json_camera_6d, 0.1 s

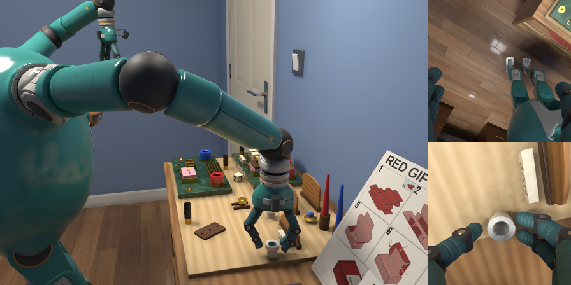R 130 226 788, 2 95 31, 100 -1 -5, 39, tips 0 -29 146, 12 27 147, -12 28 147. L -389 -287 1328, 3 95 30, 62 22 -75, 126, tips 0 75 145, 12 -74 147, -12 -74 147. Base. Camera 507, -3 -95 -31
{"right": {"position": [0.130, 0.226, 0.788], "rotation": [0.044, -0.313, 0.949, 0.999, -0.005, -0.048], "gripper": 0.039, "thumb": [0.000, -0.029, 0.146], "index": [0.012, 0.027, 0.147], "middle": [-0.012, 0.028, 0.147]}, "left": {"position": [-0.389, -0.287, 1.328], "rotation": [0.781, -0.207, 0.589, 0.624, 0.216, -0.751], "gripper": 0.126, "thumb": [0.000, 0.075, 0.145], "index": [0.012, -0.074, 0.147], "middle": [-0.012, -0.074, 0.147]}, "base": [0.000, 0.000, 0.000]}

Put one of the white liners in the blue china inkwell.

{"right": {"position": [0.130, 0.226, 0.788], "rotation": [0.044, -0.314, 0.949, 0.999, -0.006, -0.048], "gripper": 0.029, "thumb": [0.000, -0.023, 0.146], "index": [0.012, 0.021, 0.147], "middle": [-0.012, 0.023, 0.147]}, "left": {"position": [-0.389, -0.287, 1.328], "rotation": [0.781, -0.207, 0.590, 0.624, 0.216, -0.751], "gripper": 0.126, "thumb": [0.000, 0.075, 0.145], "index": [0.012, -0.074, 0.147], "middle": [-0.012, -0.074, 0.147]}, "base": [0.000, 0.000, 0.000]}
